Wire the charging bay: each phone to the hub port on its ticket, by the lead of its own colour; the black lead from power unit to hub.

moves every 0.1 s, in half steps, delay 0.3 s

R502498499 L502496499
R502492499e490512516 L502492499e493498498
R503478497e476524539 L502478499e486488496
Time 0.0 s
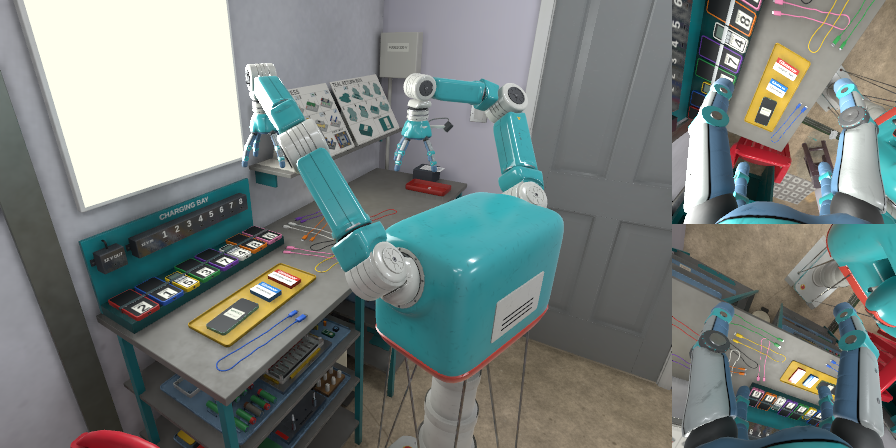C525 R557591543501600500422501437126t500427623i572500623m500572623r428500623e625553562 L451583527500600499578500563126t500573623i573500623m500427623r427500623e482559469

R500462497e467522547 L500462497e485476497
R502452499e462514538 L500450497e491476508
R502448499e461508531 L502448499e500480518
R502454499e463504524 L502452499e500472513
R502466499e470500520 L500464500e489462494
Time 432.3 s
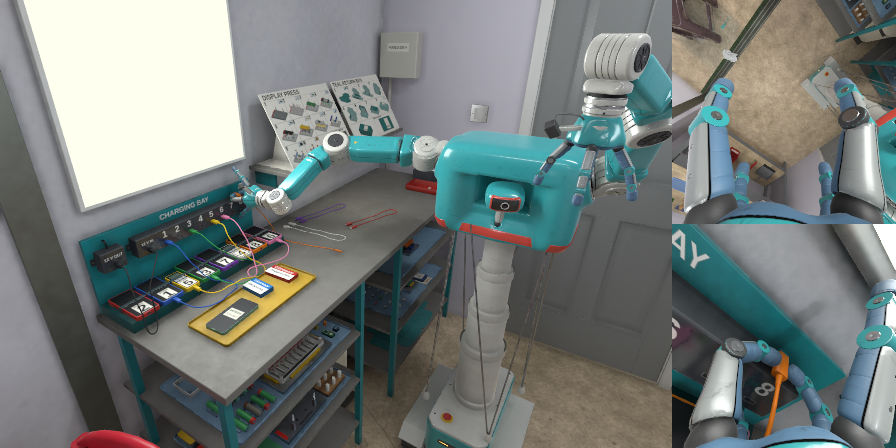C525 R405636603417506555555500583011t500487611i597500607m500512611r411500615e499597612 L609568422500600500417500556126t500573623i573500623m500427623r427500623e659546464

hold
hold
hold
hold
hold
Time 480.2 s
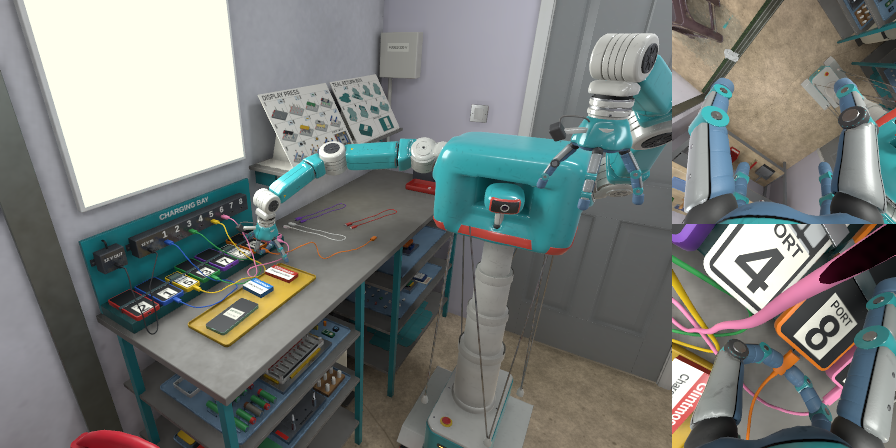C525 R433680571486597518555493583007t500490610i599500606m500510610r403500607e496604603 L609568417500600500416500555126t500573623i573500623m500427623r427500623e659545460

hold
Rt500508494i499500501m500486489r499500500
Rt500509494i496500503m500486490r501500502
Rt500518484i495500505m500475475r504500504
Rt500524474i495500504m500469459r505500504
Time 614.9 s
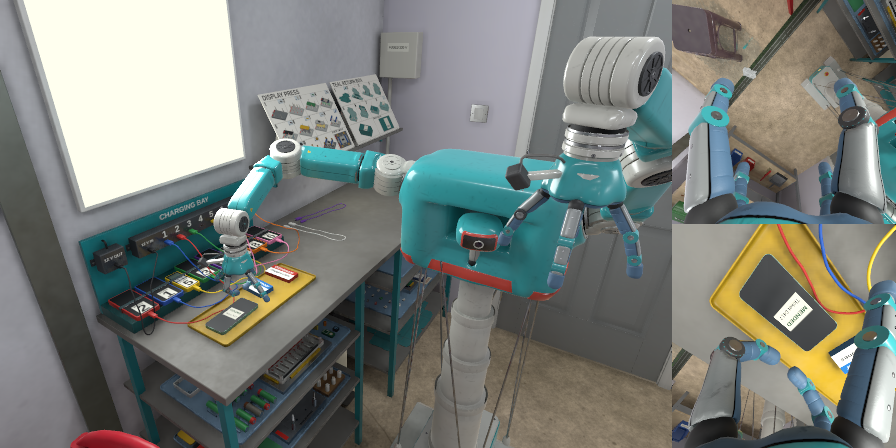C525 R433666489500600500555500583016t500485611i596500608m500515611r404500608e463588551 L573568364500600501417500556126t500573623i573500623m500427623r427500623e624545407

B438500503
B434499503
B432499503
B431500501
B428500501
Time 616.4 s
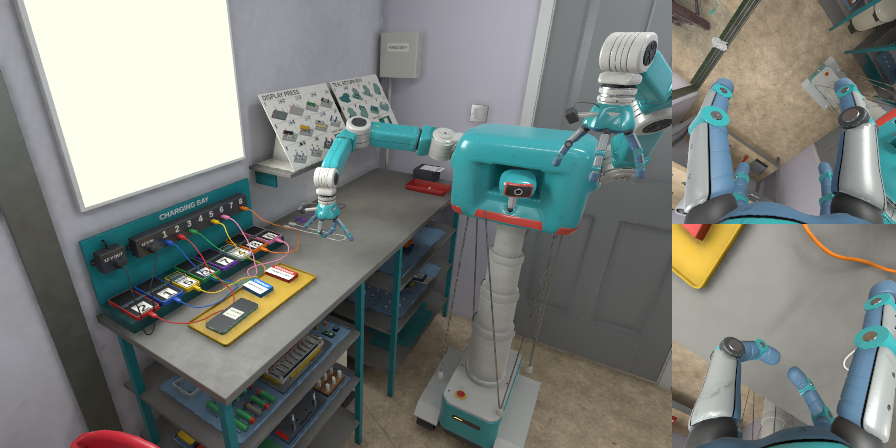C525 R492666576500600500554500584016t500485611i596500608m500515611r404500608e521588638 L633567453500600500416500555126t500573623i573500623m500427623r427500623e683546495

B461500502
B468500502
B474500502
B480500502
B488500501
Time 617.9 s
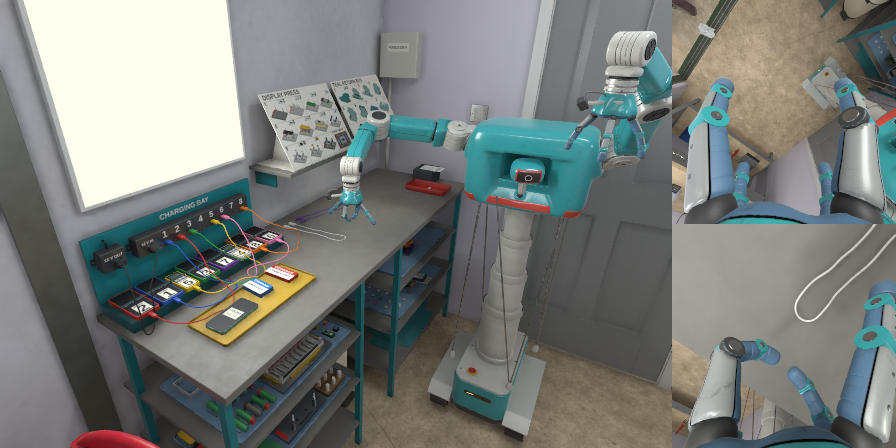C525 R511666605500600500554500584016t500485611i596500608m500515611r404500608e540588667 L654567483500600500416500554126t500573623i573500623m500427623r427500623e703545525

R477540535
R479534531
R485524523
R493512514
hold
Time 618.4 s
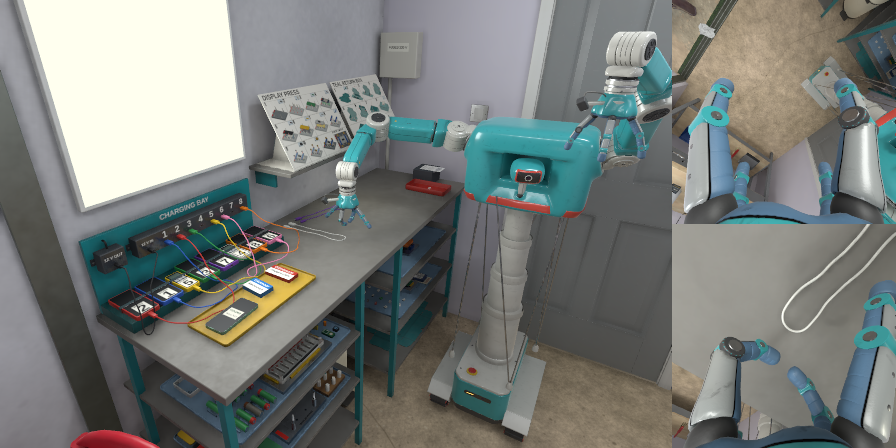C525 R507673610500600500554500584016t500485611i596500608m500515611r404500608e540590668 L654567483500600500416500554126t500573623i573500623m500427623r427500623e703546525

hold
hold
hold
R499510508500506500500
R496524514500510500500
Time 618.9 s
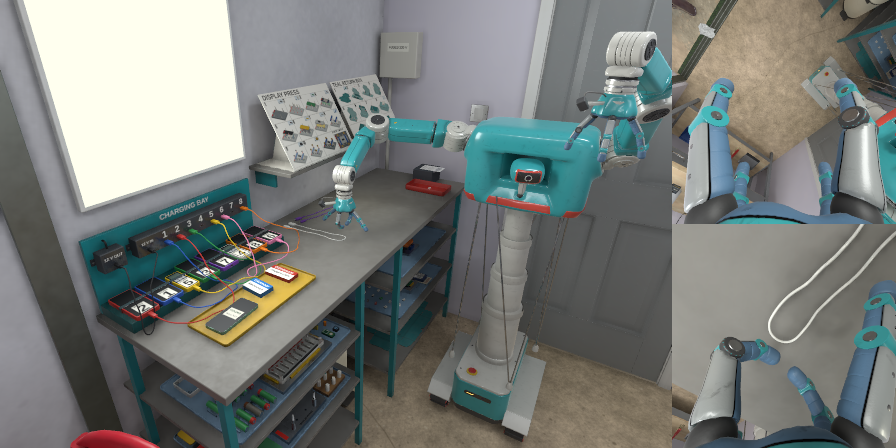C525 R505676613500600500554500584016t500485611i596500608m500515611r404500608e540592669 L654567482500600500416500554126t500573623i573500623m500427623r427500623e703546525

R494534518500510500500
R494538518500510500500
R496536514500508500500
R500526506
R500518503
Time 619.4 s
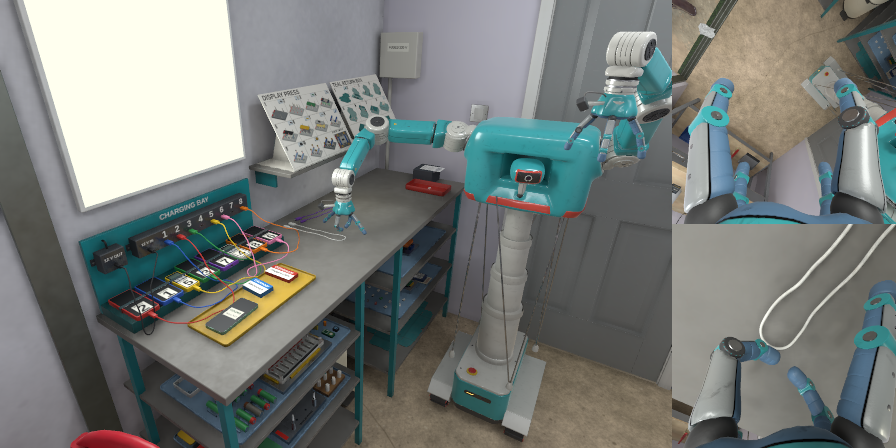C525 R504681616500600500559500581016t500485611i596500608m500515611r404500608e540594669 L654567483500600500416500554126t500573623i573500623m500427623r427500623e703546525

R500512500
R501506502
R501500502
hold
hold
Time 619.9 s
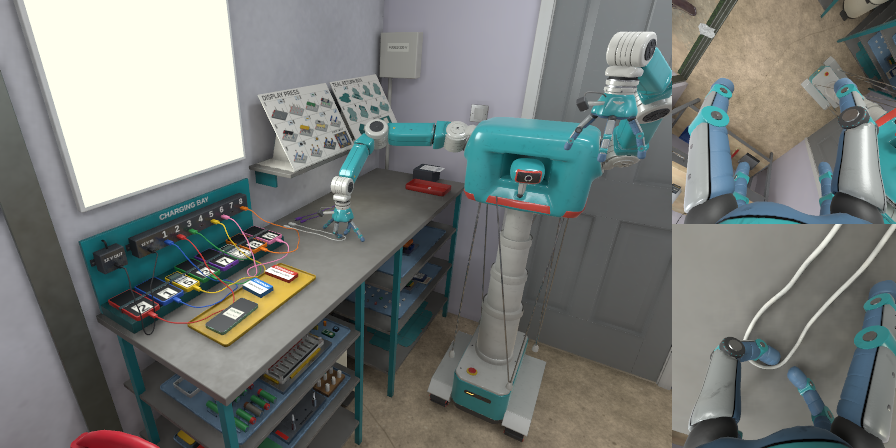C525 R503689617500600500562500579016t500485611i596500608m500515611r404500608e539598667 L654567482500600500416500554126t500573623i573500623m500427623r427500623e703546525

hold
hold
R501500502t500499501
Rm500500501
hold
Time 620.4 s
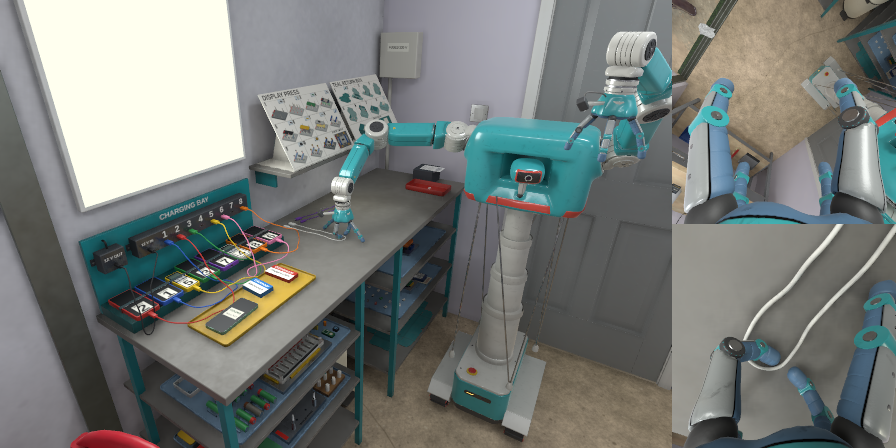C525 R503689617500600500562500579016t500486611i596500608m500515611r404500608e539598667 L654567482500600500416500554126t500573623i573500623m500427623r427500623e703546525

hold
Rt500504500m500495500
hold
Rt500505500m500495500
R501498502t500504500m500495500
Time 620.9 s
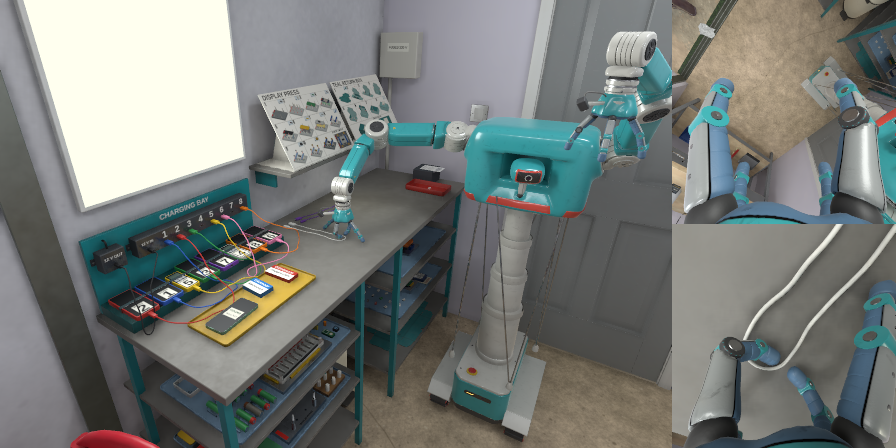C525 R504689617500600500562500579016t500485611i596500608m500514611r404500608e539598667 L654567483500600500416500554126t500573623i573500623m500427623r427500623e703546525

Rt500504501m500496501
Rt500504500m500495500
R500500500t500505500m500495500
Rt500505500m500494501
Rt500501500m500498500
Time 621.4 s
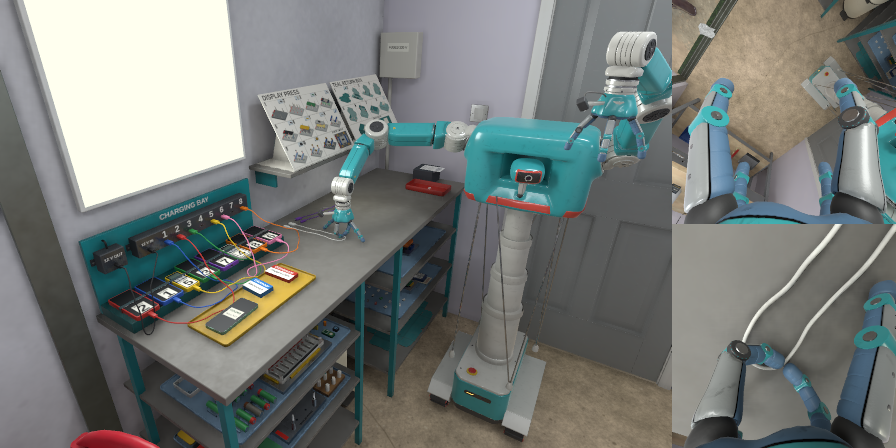C525 R504689617500600500562500579002t500492611i596500608m500508611r404500608e539598668 L654567483500600500416500554126t500573623i573500623m500427623r427500623e703546525

R501502502t500505496i498500502m500493495r502500502
R501502502t500509493i495500504m500488490r505500504
R501500502t500511492m500485488
Ri495500504r505500504
Ri495500504r505500504
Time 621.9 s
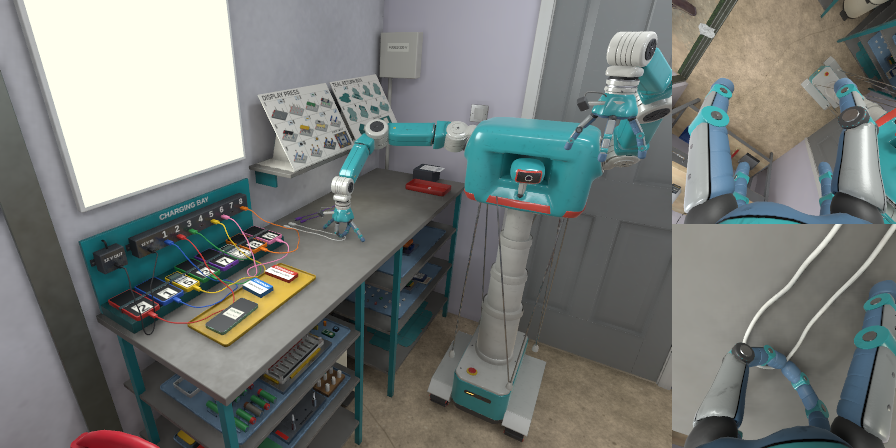C525 R504689617500600500562500579000t500494612i596500608m500506612r404500608e539598668 L654567483500600500416500554126t500573623i573500623m500427623r427500623e703546525

Ri495500504r505500504
Ri495500504r506500504
R501500502i494500504
Rr506500504
hold
Ri494500504r506500504
hold
R506498498
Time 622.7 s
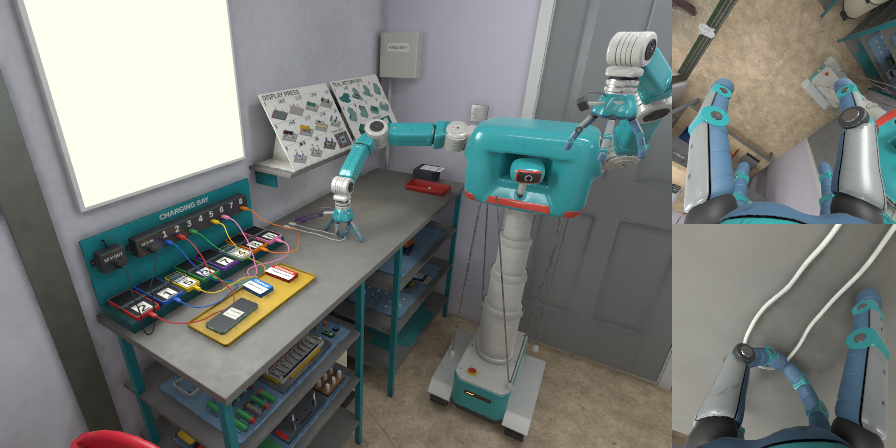C525 R504688617500600500562500579000t500495612i589500615m500506613r412500615e539597668 L654567483500600500416500554126t500573623i573500623m500427623r427500623e703546525

R516494491500498500500
R533492483500494500500i494500504r506500504
R549490474500490500500i494500503r506500503
R562490468500488500500i495500503r505500503
R569490464500488500500i496500502r504500502
R574492463500486500500i496500502r504500502
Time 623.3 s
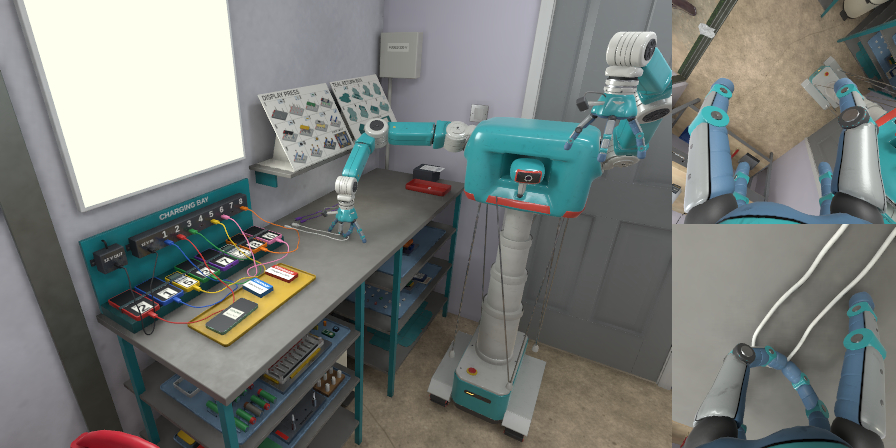C525 R509687614500600500559500581000t500495612i584500618m500506613r417500618e539596668 L654567483500600500416500554126t500573623i573500623m500427623r427500623e703546525

R577494463500486500500r503500501
R579494469500484500500i497500501
R580494476500480500500r502500501
R581496483499478498500i498500501
R583498489499476498500
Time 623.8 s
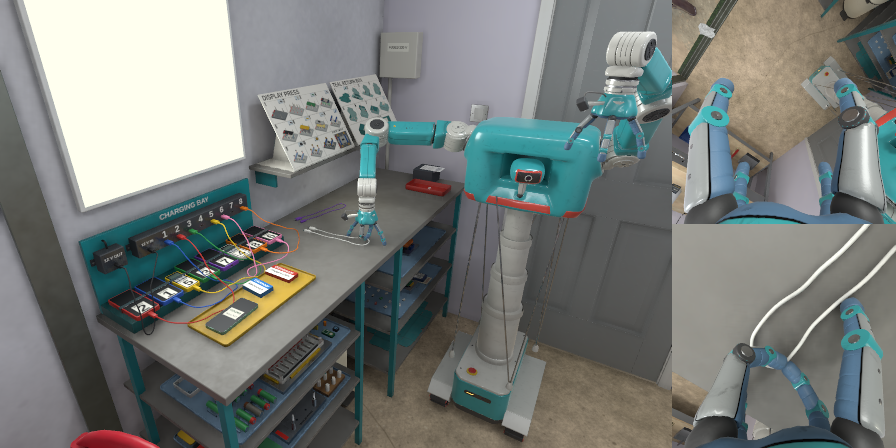C525 R528686605500600500548500588000t500495612i578500621m500506613r423500621e539595666 L654567482500600500416500554126t500573623i573500623m500427623r427500623e703546525

R580498498500474500500e500500487
R577498507500474500500e499498490
R572500522500474500500
R565502542500474500500
R555502555500474500500
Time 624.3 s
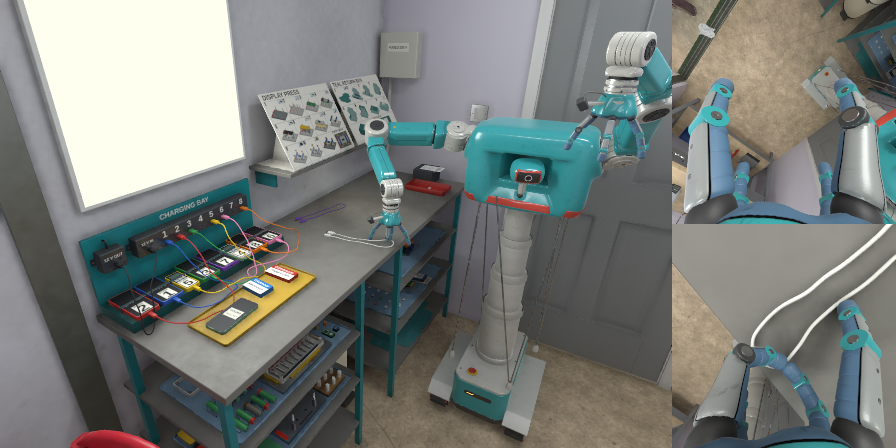C525 R550686601500600500527500596000t500495612i576500622m500506613r425500622e539596663 L654567482500600500416500554126t500573623i573500623m500427623r427500623e703546525

R550502558500474500500
R540502550500478500500
R530500538500484500500
R521500524502490499500
hold
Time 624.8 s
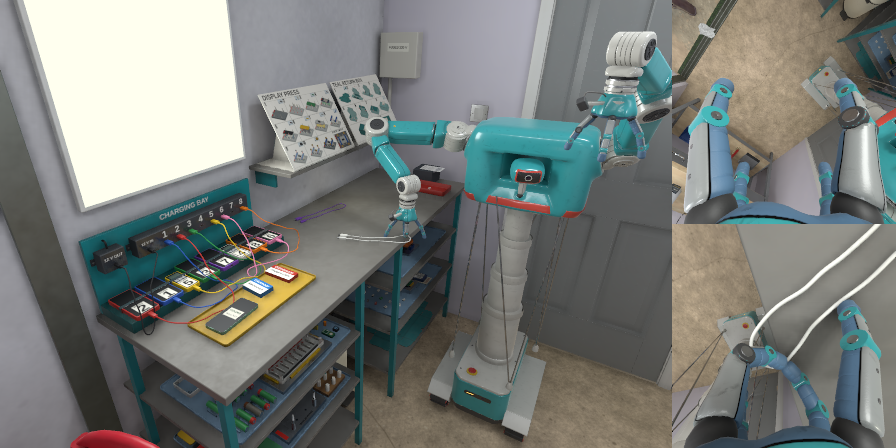C525 R566687613500600500503500600000t500495612i576500622m500506613r425500622e540595668 L654567483500600500416500554126t500573623i573500623m500427623r427500623e703545525

hold
hold
R495500512499494498500
R490502525499488498500
R489504530500484500500
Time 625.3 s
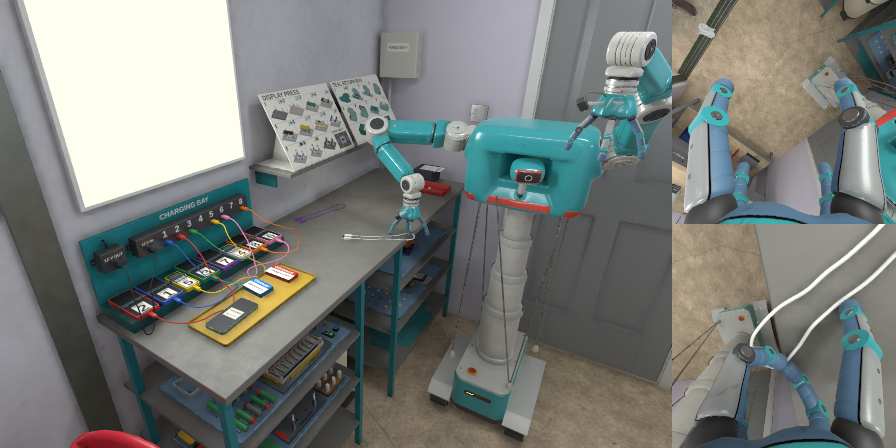C525 R570687617500600500497500600000t500495612i577500621m500506613r425500622e540595671 L654568482500600500416500554126t500573623i573500623m500427623r427500623e703545525

R489504528502484499500
R494504518
R498504507500498497500
hold
hold
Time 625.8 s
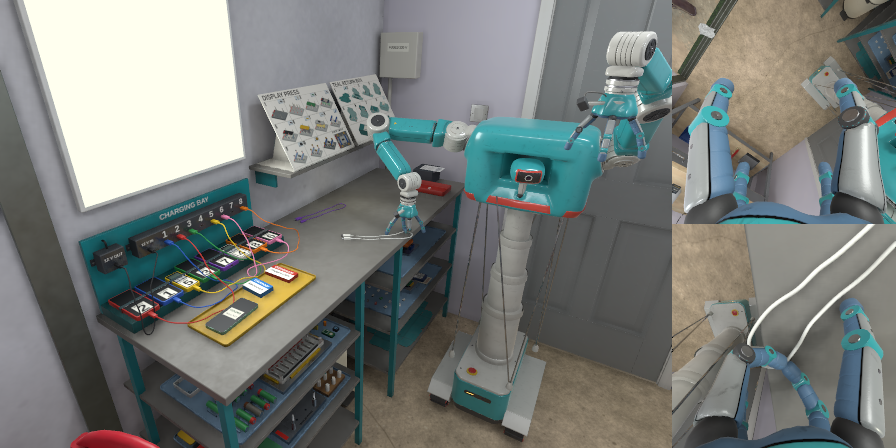C525 R567687623499600500485500599000t500495612i578500621m500506613r425500622e541592676 L654567483500600500416500554126t500573623i573500623m500427623r427500623e703545525

R500498500500500500500
hold
hold
hold
hold
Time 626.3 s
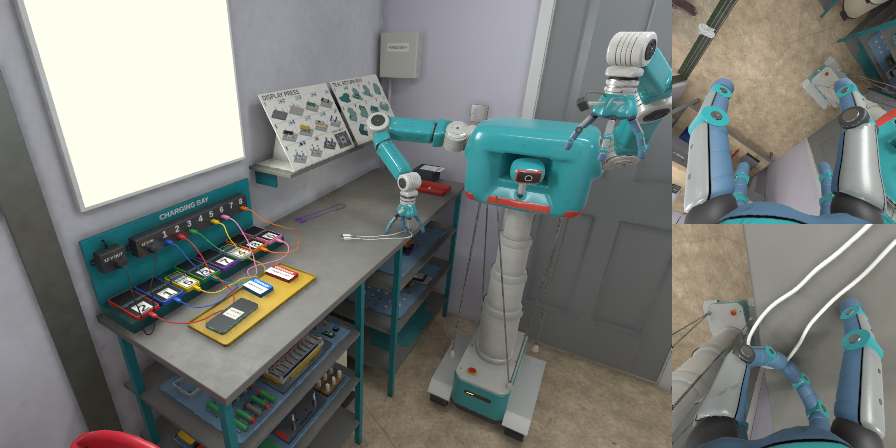C525 R567687623498600500484500599000t500495612i577500621m500506613r425500622e542592676 L654567483500600500416500554126t500573623i573500623m500427623r427500623e703545525

R501498502500500500500
hold
hold
hold
hold
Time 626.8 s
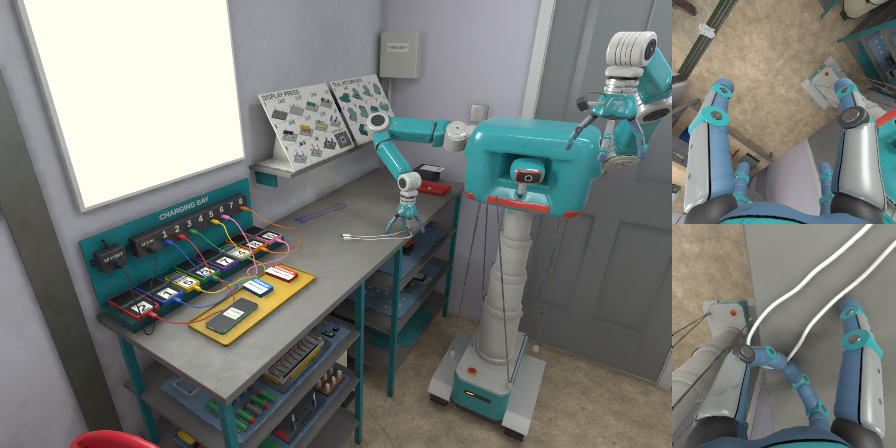C525 R567687623498600500484500599000t500495612i577500621m500506613r425500622e542592676 L654567483500600500416500554126t500573623i573500623m500427623r427500623e703545525

Rt500502499i503500498m500493496r495500498
Rt500481508i504500498m500516507r488500494
Rt500465510i511500493m500535510r481500488
Rt500465509i515500491m500538510r485500489
Rt500472505i513500491m500530505
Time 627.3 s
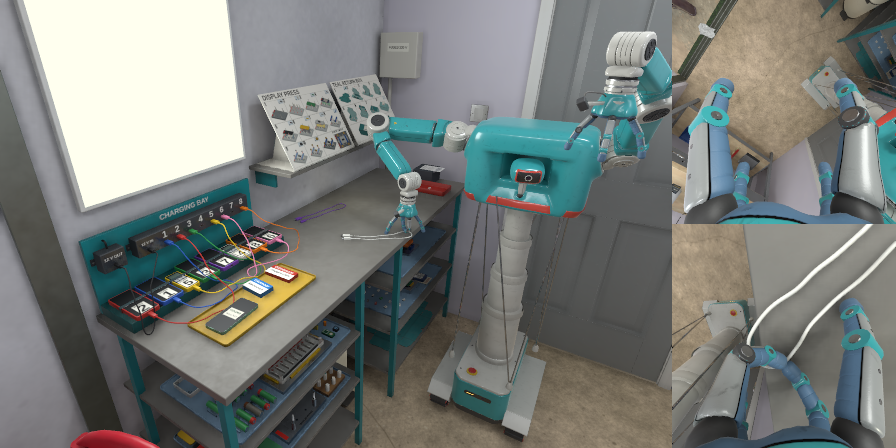C525 R567687623498600500484500599000t500494613i578500621m500506613r422500621e542592676 L654567483500600500416500554126t500573623i573500623m500427623r427500623e703545525

Rt500479502i510500493m500525503r495500495
Rt500484500m500521502r497500497
Rt500495499m500521501r498500498
Rt500502500m500521501
R498506507t500504501m500520501r496500496
